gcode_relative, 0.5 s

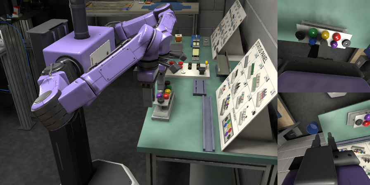R 421 -259 182, 0 0 -100, -6 100 0, 28. L 399 -19 105, 0 0 -100, 7 -100 0, 0. Camera 662 -1039 672, -29 82 -49, 95 31 -4

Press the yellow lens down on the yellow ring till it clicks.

T2 G91 G1 X6.6 Y0.5 Z11.2
